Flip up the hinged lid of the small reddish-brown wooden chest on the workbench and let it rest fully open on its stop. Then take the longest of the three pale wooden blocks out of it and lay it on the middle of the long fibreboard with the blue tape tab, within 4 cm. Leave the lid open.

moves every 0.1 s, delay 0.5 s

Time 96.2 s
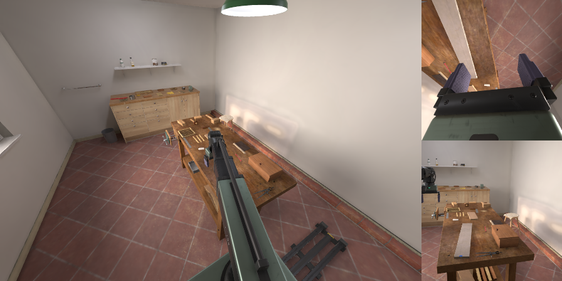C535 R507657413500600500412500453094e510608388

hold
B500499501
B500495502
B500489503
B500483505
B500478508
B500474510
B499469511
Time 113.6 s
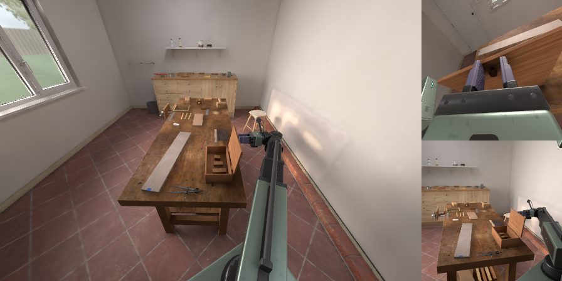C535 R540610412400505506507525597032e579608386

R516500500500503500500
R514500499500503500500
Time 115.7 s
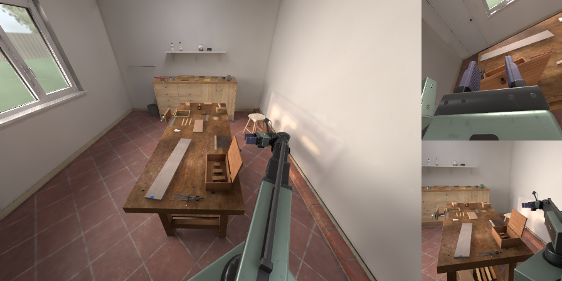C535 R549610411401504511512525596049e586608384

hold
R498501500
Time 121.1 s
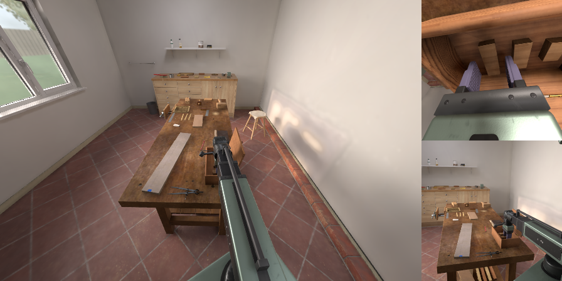C535 R513657399500600500495500600049e516608374

hold
R500500500500500500491
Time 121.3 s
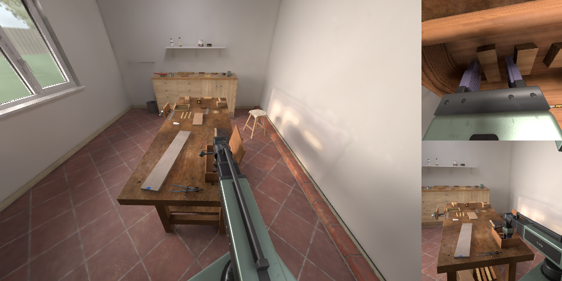C535 R513657399500600500495500600049e516608374

hold
hold
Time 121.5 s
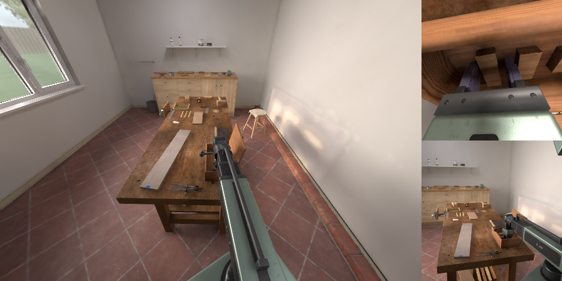C535 R513657399500600500495500600049e516608374

hold
R500500500500500500491
hold
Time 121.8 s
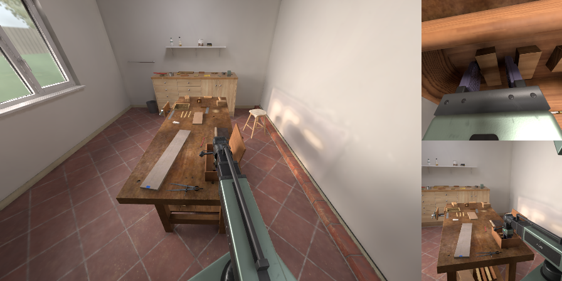C535 R513657399500600500495500600049e516608374

R500500500500500500492
hold
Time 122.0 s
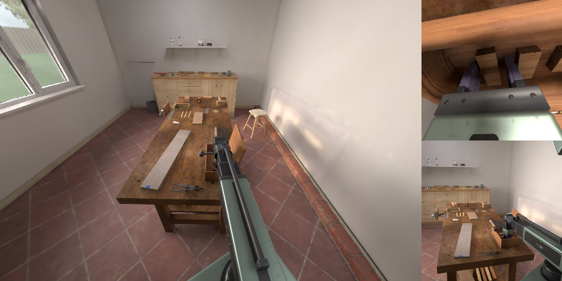C535 R513657399500600500495500600043e516608374

hold
hold
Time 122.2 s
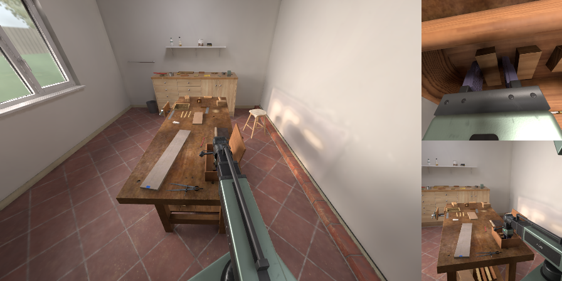C535 R513657399500600500495500600034e516608374

R500499500500500500491
R500494500e499494501
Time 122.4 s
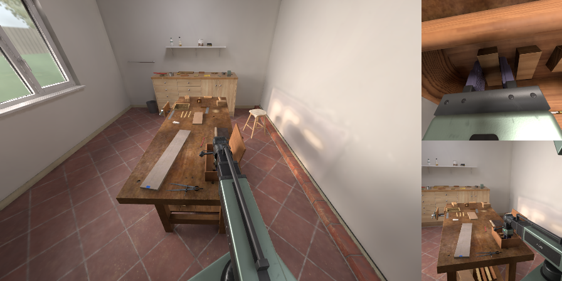C535 R513657399500600500495500600030e516608374

R500486500e499486501
R500479500e499481501
R500474500e499478501
R500472500e499478501
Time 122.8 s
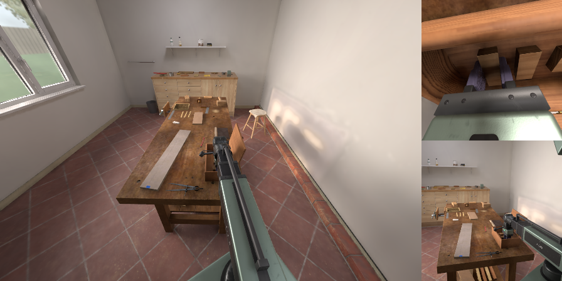C535 R513657399500600500495500600029e516608374

R500472500e499479501
R500472500e499479501
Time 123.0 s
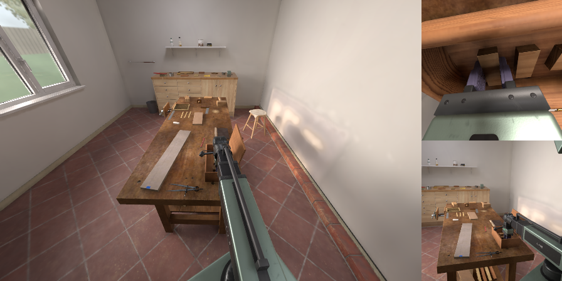C535 R513657399500600500495500600029e516609374

R500472500e499479501
R500475500e499479501
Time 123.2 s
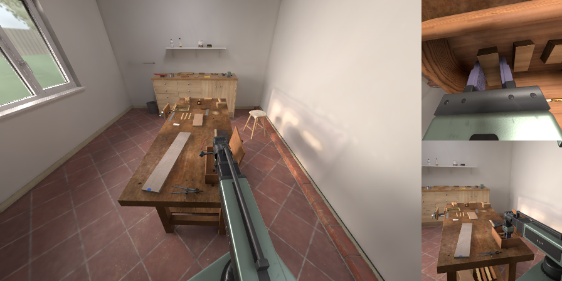C535 R513657399500600500495500600029e516609374

R500481500e499481501
hold
